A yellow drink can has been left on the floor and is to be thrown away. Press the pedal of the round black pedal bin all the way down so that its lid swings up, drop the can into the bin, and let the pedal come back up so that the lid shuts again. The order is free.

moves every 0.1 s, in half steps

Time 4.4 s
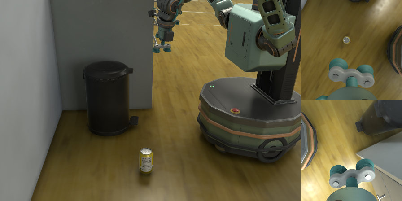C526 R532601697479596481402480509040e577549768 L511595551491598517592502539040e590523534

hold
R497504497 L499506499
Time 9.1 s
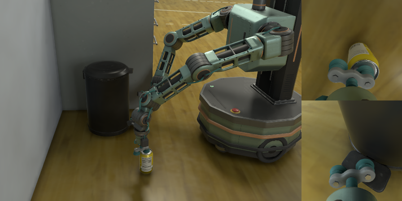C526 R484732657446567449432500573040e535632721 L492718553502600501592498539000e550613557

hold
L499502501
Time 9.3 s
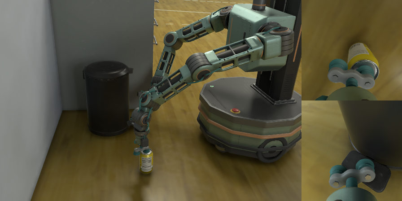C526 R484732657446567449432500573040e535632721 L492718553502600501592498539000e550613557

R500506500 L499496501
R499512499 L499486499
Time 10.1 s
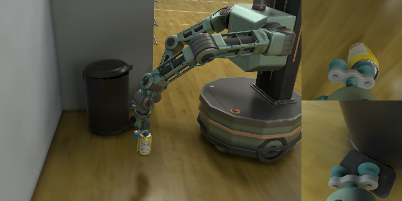C526 R483737656445566450432499573040e537636717 L491693556492599508589503546000e550590545

R507536507 L483408538512486519500
R507536507 L483412541511486517500
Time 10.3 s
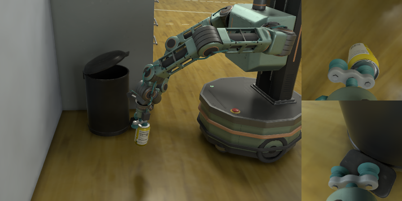C526 R483739656445567450432498573040e537638715 L489683561486598513586506551000e552582541

R507538507 L484424535508488514500
R507536507 L487438529507492513500
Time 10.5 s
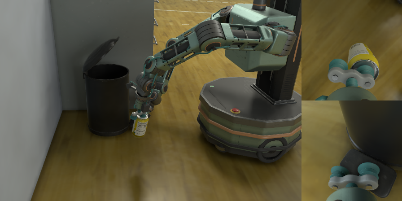C526 R483741656445567450432498573040e538640714 L487675565482597516584507554000e553576539

R507534507 L490460521504494510500
R507530507 L493476513
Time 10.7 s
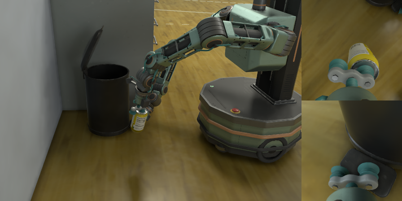C526 R483743656445567450431498573040e539641713 L486671567479596518583508556000e554573538

R507524507 L496490504498498504500
L499498501497498506500
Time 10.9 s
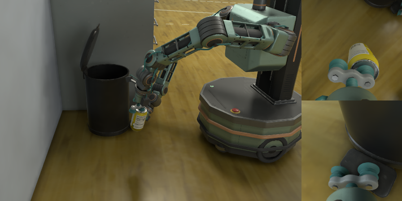C526 R483743656445567450431498573040e540642712 L486670567479596518583508556000e554572538

hold
L497502500497498506500
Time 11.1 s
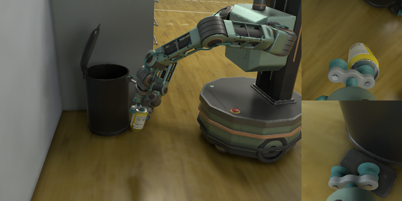C526 R483743656445567450432498573040e540642712 L486670567479596518582508556000e554572538

hold
L499502499497498506500
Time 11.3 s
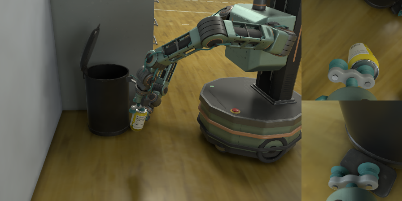C526 R483743656445567450432498573040e539642712 L486670567478596517582509556000e554572538

hold
hold
hold
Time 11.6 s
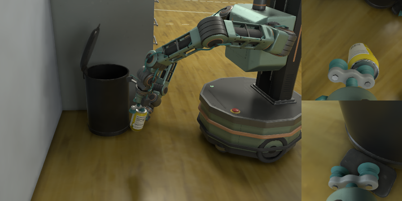C526 R483743656445567450432498573040e539642712 L486670567477596517582509556000e555572537

L499502501496498504500
L496498504
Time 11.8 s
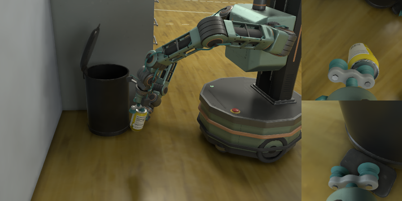C526 R483743656445567450432498573040e539642712 L486670567477596517582510556000e555572538

R508522509 L496492510498498507500
L490480521503498509500
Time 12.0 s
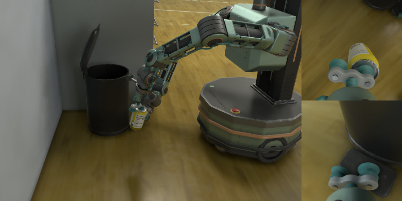C526 R483743656445567450432498573040e540642712 L486669569476595518582510557000e555571538

R508524509 L484466535505496511500
L479454548510492516500
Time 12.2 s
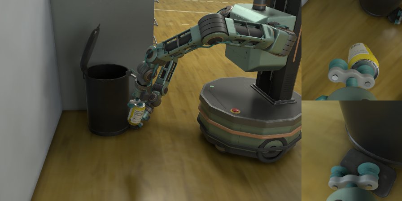C526 R483743656445567450432497573040e540642712 L483664573472594521581511558000e555570538

R508526509 L476444559514492520500
L471438566516492523500
